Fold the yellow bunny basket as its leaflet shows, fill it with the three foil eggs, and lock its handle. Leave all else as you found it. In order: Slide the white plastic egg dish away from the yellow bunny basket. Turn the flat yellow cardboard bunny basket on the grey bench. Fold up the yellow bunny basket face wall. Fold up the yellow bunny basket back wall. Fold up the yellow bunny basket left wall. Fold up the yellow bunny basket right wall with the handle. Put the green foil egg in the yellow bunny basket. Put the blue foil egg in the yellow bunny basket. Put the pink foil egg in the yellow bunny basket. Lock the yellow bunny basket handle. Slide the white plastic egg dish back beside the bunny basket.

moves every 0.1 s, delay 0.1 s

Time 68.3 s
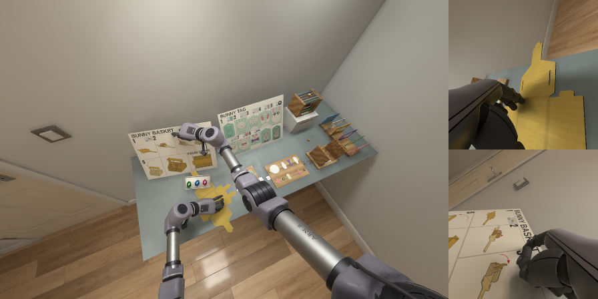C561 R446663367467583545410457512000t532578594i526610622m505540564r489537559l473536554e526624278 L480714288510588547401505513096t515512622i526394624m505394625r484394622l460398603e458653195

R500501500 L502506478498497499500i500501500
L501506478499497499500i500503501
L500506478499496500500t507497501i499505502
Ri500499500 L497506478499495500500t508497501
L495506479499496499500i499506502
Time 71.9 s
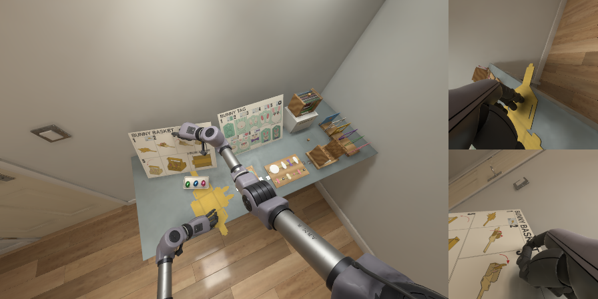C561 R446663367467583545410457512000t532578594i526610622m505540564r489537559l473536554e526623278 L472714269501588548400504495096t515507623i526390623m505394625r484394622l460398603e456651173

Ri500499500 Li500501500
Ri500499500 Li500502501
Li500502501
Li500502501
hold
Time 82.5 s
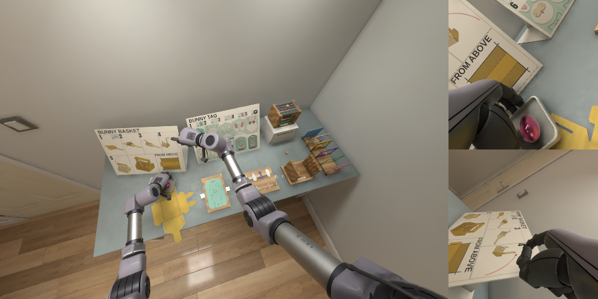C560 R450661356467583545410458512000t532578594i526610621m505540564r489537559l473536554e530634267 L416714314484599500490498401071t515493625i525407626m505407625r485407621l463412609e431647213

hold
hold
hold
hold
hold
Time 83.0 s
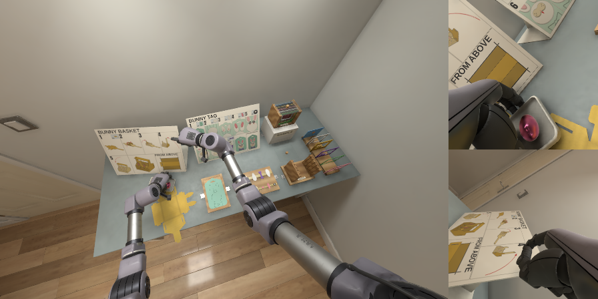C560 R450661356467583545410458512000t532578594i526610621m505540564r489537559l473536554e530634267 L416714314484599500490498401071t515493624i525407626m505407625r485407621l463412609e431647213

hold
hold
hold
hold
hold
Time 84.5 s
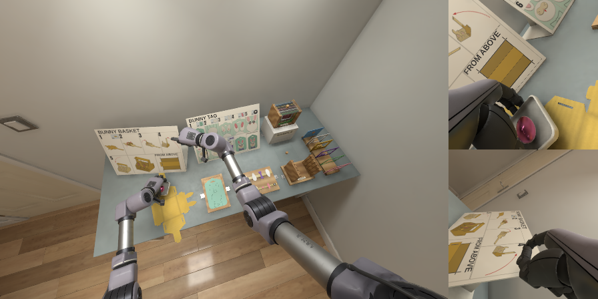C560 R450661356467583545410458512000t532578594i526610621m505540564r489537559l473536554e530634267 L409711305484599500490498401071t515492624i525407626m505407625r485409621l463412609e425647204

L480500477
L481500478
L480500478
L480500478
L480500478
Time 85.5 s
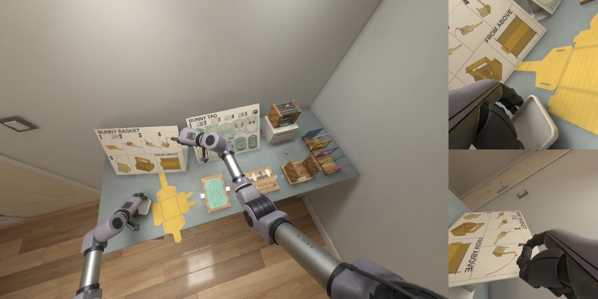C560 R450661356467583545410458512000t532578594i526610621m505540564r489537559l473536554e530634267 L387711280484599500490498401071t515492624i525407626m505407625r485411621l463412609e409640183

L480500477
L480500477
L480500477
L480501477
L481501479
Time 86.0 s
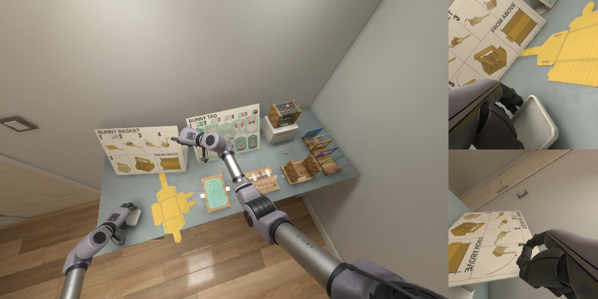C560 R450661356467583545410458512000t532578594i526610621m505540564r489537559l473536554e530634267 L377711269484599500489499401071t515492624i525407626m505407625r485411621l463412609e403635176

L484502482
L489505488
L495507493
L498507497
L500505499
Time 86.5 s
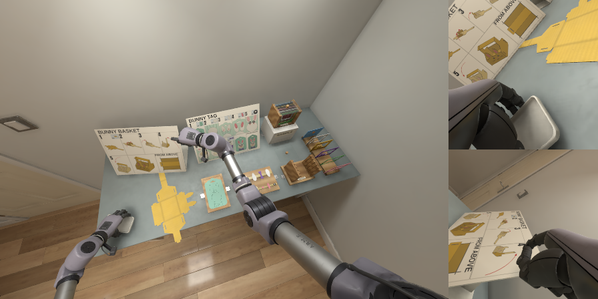C560 R450661356467583545410458512000t532578594i526610621m505540564r489537559l473536554e530634267 L371714262484599501489499401071t515492624i525407626m505406625r485411621l463412609e401632172

hold
L500501500
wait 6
Lt501491500i500505500m500503500
Lt500497500i500501500m500501500r500501500
Lt500501500i500499500m500499500r500499500
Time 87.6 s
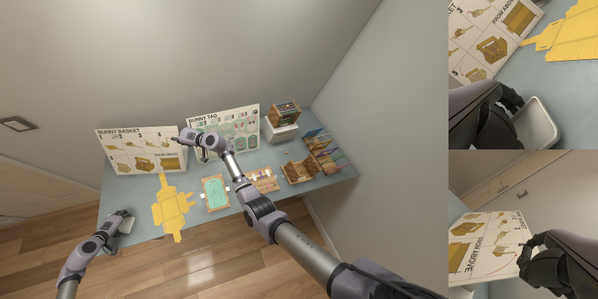C560 R450661356467583545410458512000t532578594i526610621m505540564r489537559l473536554e530634267 L371714262484599501489499401071t515493624i525406626m505406625r485411621l463412609e402633172

Ll500499500
Lt500501500i500499500m500499500r500498500l500498500
Lt500501500m500499500r500498500
Lt500503500i500497500m500496500r500496500l499497499
Lt500509500i500495501m500493500r499491500l498492497
Lt500513500i501491499m500491500r499490501l498491496
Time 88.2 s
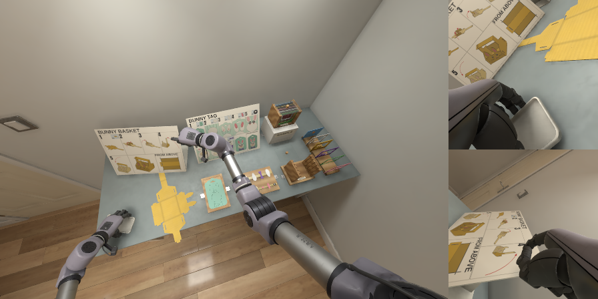C560 R450661356467583545410458512000t532578594i526610621m505540564r489537559l473536554e530634267 L371714262484599500489499401078t515496624i525403626m505403625r485407621l463409608e402633172

Lt500513499m500492500r499490501l498492496
hold
Lm500499500r500498500
Li500499500m500501500
Lm500502500
Li500501500
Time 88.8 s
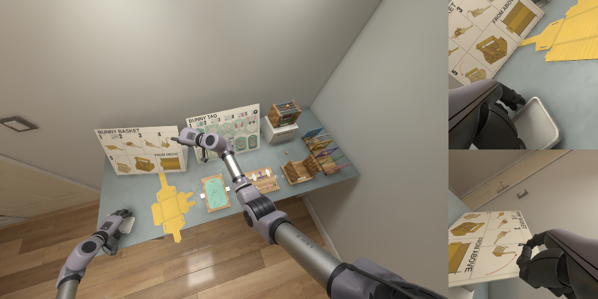C560 R450661356467583545410458512000t532578594i526610621m505540564r489537559l473536554e530634267 L371714262484599500489499401096t515511623i526395625m505395626r484396622l461402605e402633172

Li500501500
hold
hold
hold
hold
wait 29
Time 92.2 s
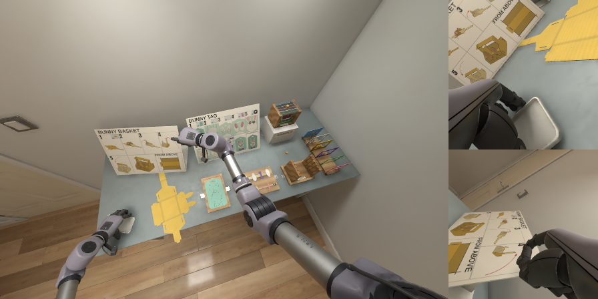C560 R450661356467583545410458512000t532578594i526610621m505540564r489537559l473536554e530634267 L371714262484599500489499401096t515511623i525401626m505395626r484396622l461402605e402633172

hold
L500494500
L500486500
R500499500 L500477500
R502497500 L501471501
R505494499499498498500 L504466503502502500500
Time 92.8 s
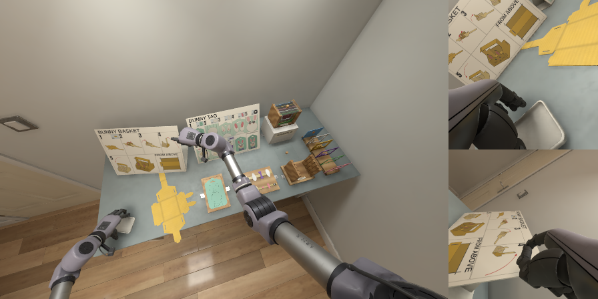C560 R450661356467583545410458512000t532578594i526610621m505540564r489537559l473536554e530634267 L371707262484599500489499401096t515511623i525401626m505395626r484396622l461402605e397627168

R509493499498496496500 L508464506503504500500
R515492499497495495500 L513467508503505500500
R519492499497494495500 L517468511504507501500
R522493498496493494500 L520471514505508501500
R524494498496493493500 L523474515506508501500
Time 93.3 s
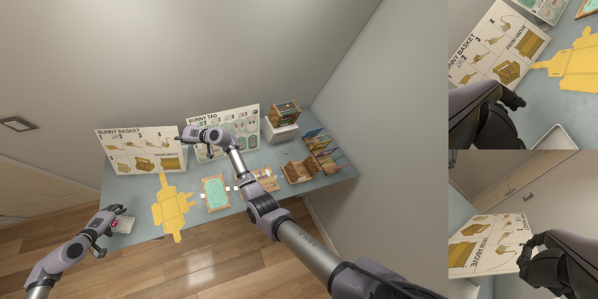C560 R457657355470587540407464507000t532578594i526610621m505540564r489537559l473536554e534633269 L376690266483598507481504402096t515511623i525401626m505395626r484396622l461402605e390618165

R525494498495493493500 L526477517506508501500
R524495498495492493500 L527480518505508501500
R523495498496492493500 L529481521505508501500
R521496498496493494500 L530482521505507501500
R518497498497495495500 L530484521504506500500
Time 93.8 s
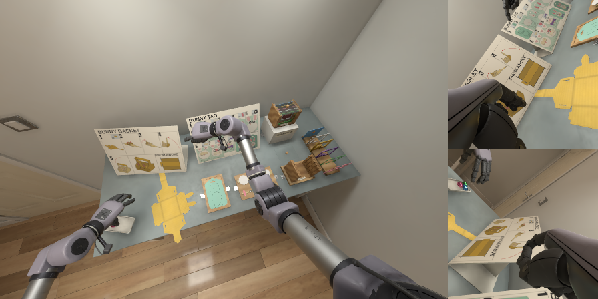C560 R470654353477593529403477496000t532578594i526610621m505540564r489537559l473536554e540631275 L391677276482596520466513407096t515511623i525401626m505395626r484396622l461402605e390618167

R514497499497496496500 L529486521503505500500
R510499499498498497500 L525488518
R505500500 L519491513501501500500
R501500499 L509496506
L503499502
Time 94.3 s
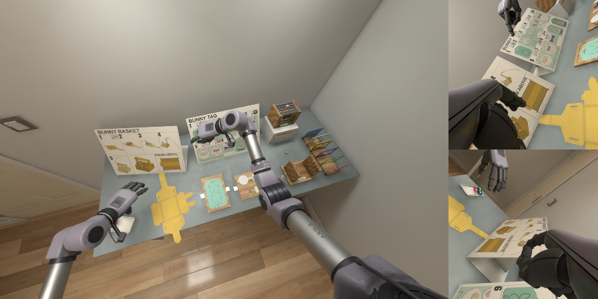C560 R477654352481595524402483491000t532578594i526610621m505540564r489537559l473536554e544630278 L405670286483595526459517410096t515511623i525401626m505395626r484396622l461402605e397629174

hold
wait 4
B500501500
B500506500
B500515500
B500526500
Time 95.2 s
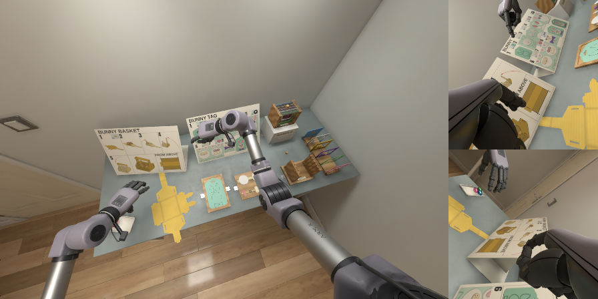C560 R476653352481595524402483491000t532578594i526610621m505540564r489537559l473536554e541630277 L405670286484595526459517410096t515511623i525401626m505395626r484396622l461402605e394629173

B500536500
B500546500
B500553500
B500558500
B500562501
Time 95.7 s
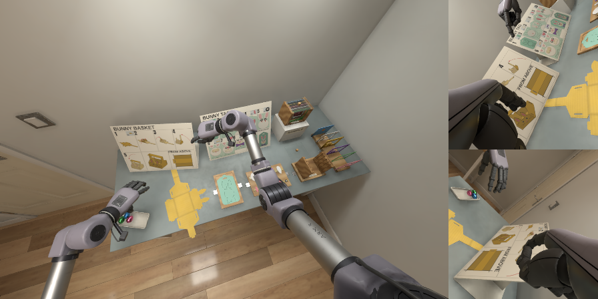C560 R470654352481595524402482492000t532578594i526610621m505540564r489537559l473536554e533631277 L398670287484595526459517411096t515511623i525401626m505395626r484396622l461402605e385629174

B500566501
B500567500
B500565500
B500562500
B500557500
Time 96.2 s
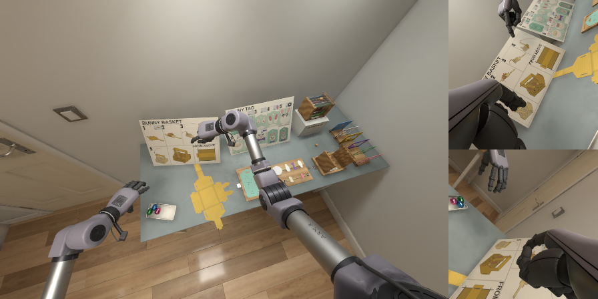C561 R472655348481595524402483491000t532578594i526610621m505540564r489537559l473536554e539632273 L400671283484595526459517410096t515511623i525401626m505395626r484396622l461402605e391631170

B500551500
B500543500
B500534500
B500524501
B500514500
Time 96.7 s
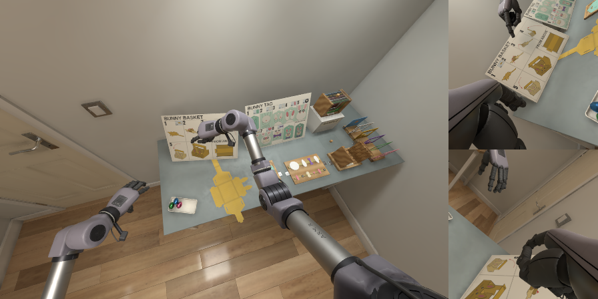C560 R475653351481595524402483491000t532578594i526610621m505540564r489537559l473536554e540630276 L403670286484595526459517411096t515511623i525401626m505395626r484396622l461402605e393629173

hold
hold
hold
hold
hold
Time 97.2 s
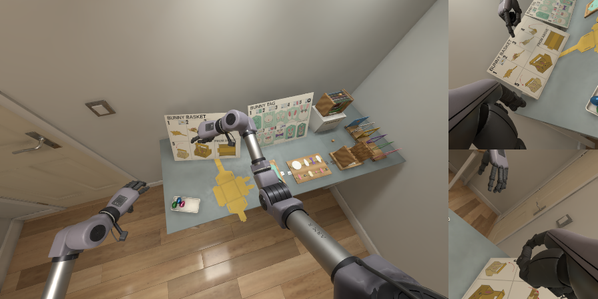C560 R476659353481595524402483490000t532578594i526610621m505540564r489537559l473536554e544636279 L405675286483595526460517410096t515511623i525401626m505395626r484396622l461402605e397634174

hold
hold
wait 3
R500502500 L500503500
R500508500e500508500 L500508500e500508500
R500515500e500516500 L500514500e499515500
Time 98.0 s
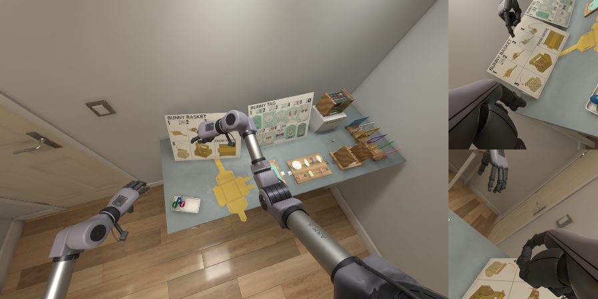C560 R476660353481595524402483490000t532578594i526610621m505540564r489537559l473536554e544636279 L405676286483595526460517410096t515511623i525401626m505395626r484396622l461402605e398635174

R500520500e500520500 L500519499e499520500
R500523500e500521499 L500524500e502523500
R500526500e500522499 L500526500e504524500
R500523500e500521499 L500523500e502522500
R500520500e500521500 L500521500e500521500
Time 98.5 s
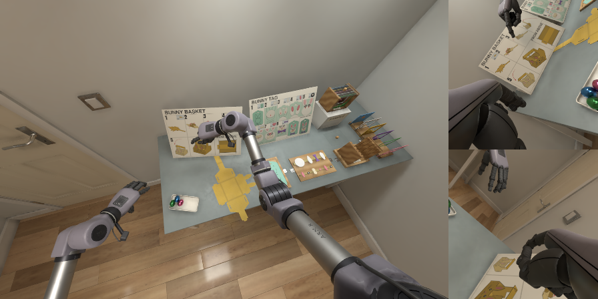C562 R478662346481595524402483491000t532578594i526610621m505540564r489537559l473536554e545637271 L407678280484595526459517410096t515511623i525401626m505395626r484396622l461402605e399636168

R500519500e500520500 L500519500e499520500
R500521500e500521500 L500520500e500520500
R500520500e500520500 L500520500e500520500
R500520500e500520500 L500521500e501521500
R500519500e500520500 L500520500e500520500
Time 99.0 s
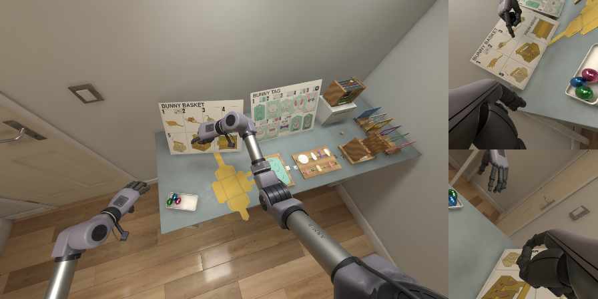C561 R474661350481595524402483490000t532578594i526610621m505540564r489537559l473536554e542636276 L403677283483595526460517410096t515511623i525401626m505395626r484396622l461402605e397635171

R500519500e500520500 L500519500e499520500
R500521500e500521500 L500521500e500521500
R500521500e500521500 L500521500e500520500
R500518500e500520501 L500517500e498518500
R500511500e500517501 L500511500e495514500
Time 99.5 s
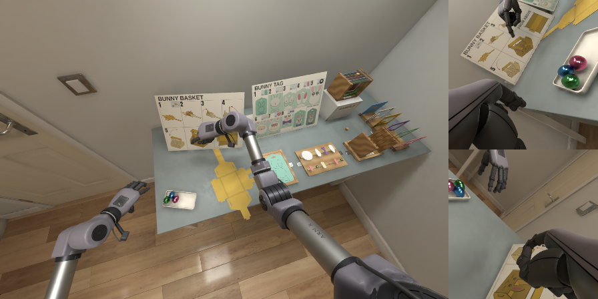C560 R476658350481595524402483491000t532578594i526610621m505540564r489537559l473536554e543633275 L404674284484595526459517410096t515511623i525401626m505395626r484396622l461402605e396633172

R500505500
hold
hold
R500501500
hold
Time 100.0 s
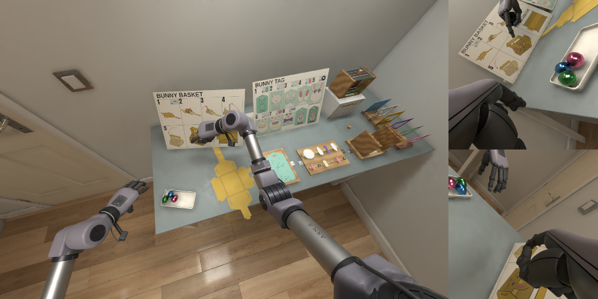C560 R477657356481595524402483491000t532578594i526610621m505540564r489537559l473536554e544633282 L406673291484595526459517410096t515511623i525401626m505395626r484396622l461402605e396632179

L500501500
hold
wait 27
Rt500500501
Rt500492510i500499501m500500501
Rt497474523i500497502m500501504r500501501
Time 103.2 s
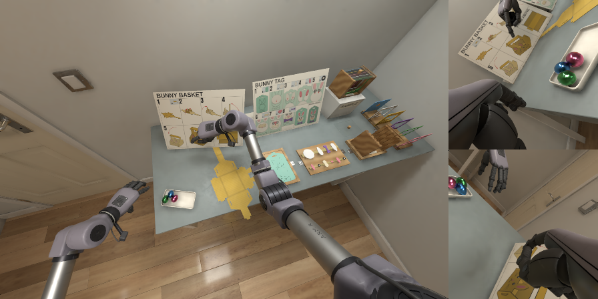C560 R477657356481595524402483491000t532577595i526610621m505540564r489537559l473536554e544633282 L406673291484595526459517410096t515511623i525401626m505395626r484396622l461402605e396632178

Rt490438531i499493504m500502507r500502504l500500502
Rt487431522i499495503m500501506r500501504l500501504
Rt487444507i500498501m500501506r500501505
Rt492470497m500502504r500501504l500501503
Rt495482496m500502503
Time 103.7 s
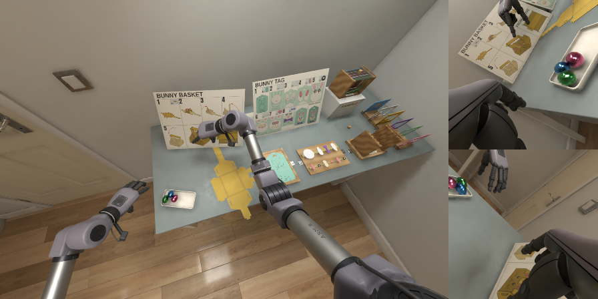C560 R477657356481595524402483491059t517498626i526602625m505542573r489539565l473537558e544633282 L406673291484595526459517410096t515511623i525401626m505395626r484396622l461402605e396632178

Rr500501501
hold
hold
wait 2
Lt504498501i501494498
Lt528482502i502483493m500493499r500498499l499497498
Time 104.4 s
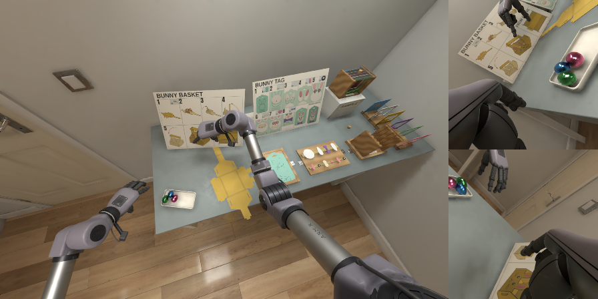C560 R477657356481595524402483491069t515488623i525601626m505544574r489540566l473537559e544633282 L406673291484595526459517410096t515511623i525401626m505395626r484396622l461402605e396632178

Lt554452491i503472486m500482496r499488496l499496498
Lt554425472i504464476m500467489r498479492l497488493
Lt522413455i504469475m500461480r497469482l496482487
Lt490432460i502483484l496481484
Lr499488491l497489489
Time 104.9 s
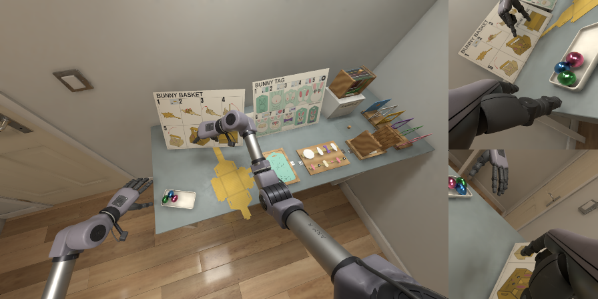C560 R477657356481595524402483491069t515488623i525601626m505544574r489540566l473537559e544633282 L406673291484595526459517410059t580436598i529365606m505361615r482373613l459392599e396632179

Lt487487493m500499498r499493494l499494493
Lt493500504i499505505m500522515r500502502l499497496
Lt491509512i498515512m500576518r505546519l503515511
Lt484516516i498519514m500604480r508593500l513560515
Lt477518513i498519511m500581445r507592459l517582484
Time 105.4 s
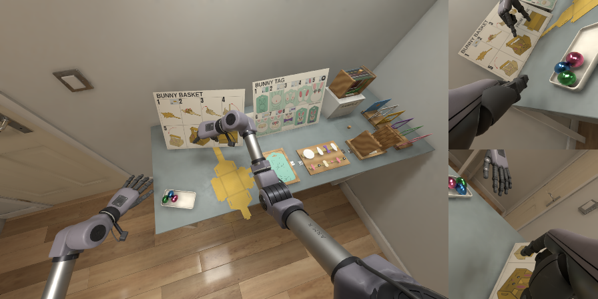C560 R477657356481595524402483491069t515488623i525601626m505544574r489540566l473537559e544633282 L406673291484595526459517410002t555405585i528373613m505403626r483389618l458389595e396632178

Li499510505r503552438l512562454
Lt489505501i500503501l504525458
Lt496504502i500502500m500500493
Li500499499m500499495l500500495
Lt499502502m500499496l500499496
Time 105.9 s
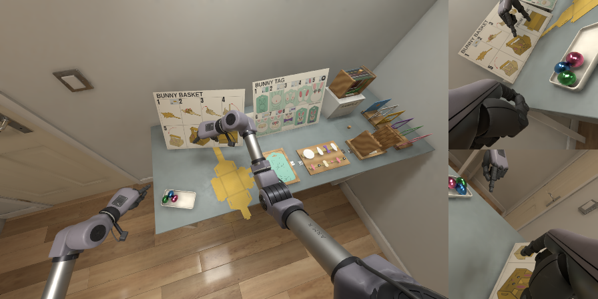C560 R477657356481595524402483491069t515488623i525601626m505544574r489540566l473537559e544633282 L406673291484595526459517410000t534421594i526393624m505460567r489463559l473465558e396632179

Lt499501500
Lt499500499
Lt500500499
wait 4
R506503495499500499500t500505501i500501499 L506500506501502499500
R512505490498499499500t500509501i500498500 L514500513501504499500
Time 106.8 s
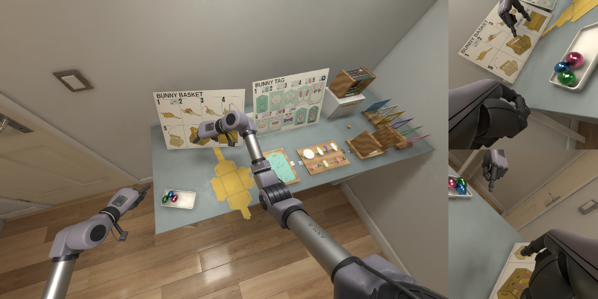C560 R477657356481595524402483491069t515488623i525601626m505544574r489540566l473537559e544633282 L406673291484595526459517411000t533422595i526394624m505460564r489463559l473464555e396632179

R515507488498498498500t500511501i500495500 L524501522502506498500
R515506489497497497500t500511500i500494499 L530501528502507497500
R513506490496497497500t500510495 L532501532503508497500
R511505491496498497500t500511490i500498498 L532501532503508497500
R509505492496498497500t500510486i500497496 L533501531502508497500
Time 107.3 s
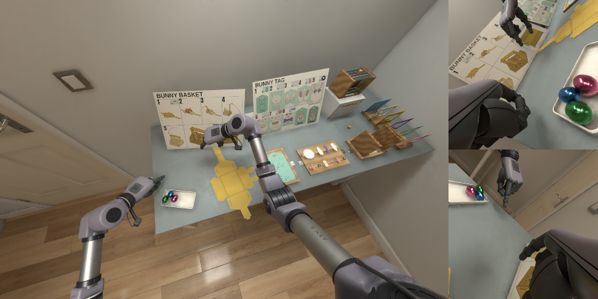C560 R486660349485597518402487488044t515508620i525591626m505544574r489540566l473537559e549637278 L423674307493594532447524418000t533422595i526394624m505460564r489463559l473464555e414647195

R509506492496497497500t500510489i500493493 L533500532503508497500
R509506493496497497500t500504494i500491489 L534500534503508496500
R508506493496498497500t500503497i500491487 L534501533503508496500
R507506494496498497500i500496496 L533501532503508497500
R507507494496497497500t500507498i499494498m500500499r500500499l500500499 L533501532503508497500
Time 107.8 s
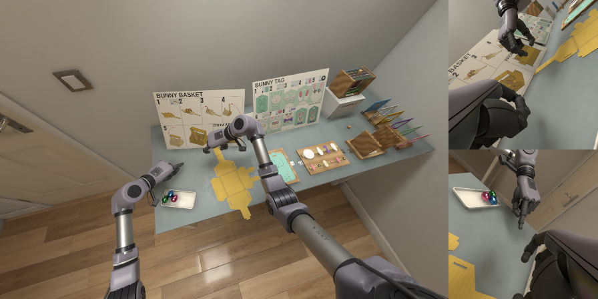C560 R490664345490599510402492484029t516517608i524578612m505544574r489540566l473537559e550637278 L442674325504593537437531429000t533422595i526394624m505460564r489463559l473464555e431651215

R507507494497497497500t500501500i500500498m500499500r500500501l500500501 L534501533502508497500
R507508494497498497500i500498496m500500501r500500501l500500501 L534502533502508497500
R507509495496498498500t500499500i500501500m500500501r500500501 L532502531503507497500
R506509495496497498500t500506499i499495500m500500498r500500498l500501498 L531502531503507497500
R506510496497498497500t500499500i500499499m500500499r500500499l500500499 L531501530503507497500
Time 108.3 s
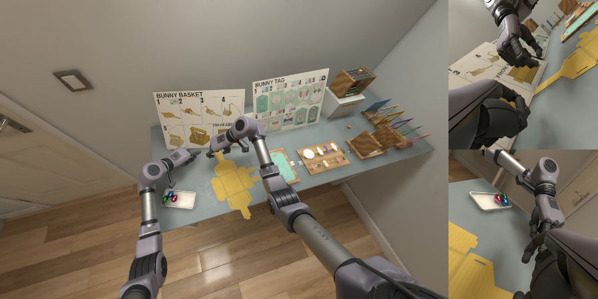C560 R494669341494600503402495480024t516521608i523575611m505543574r489540566l473538559e552637279 L461675343516591540429538441000t533422595i526394624m505460564r489463559l473464555e444647234

R505512496497498497500 L529501528503506498500
R504514496m500500501r500500501l500500501 L523503522502505498500
R503514497499499499500 L517503516501503499500
R502512498 L511502511
R501509499499500500500 L505501506
